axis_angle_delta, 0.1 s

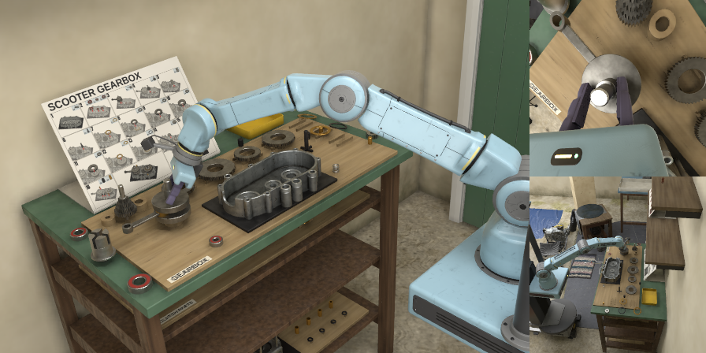R 718 417 95, 27 47 -84, 86 -51 0, 38. Camera -407 1078 847, 66 -56 -50, -68 -73 -8

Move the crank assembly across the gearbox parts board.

position: 0.0 0.0 0.0; gripper: 1.6
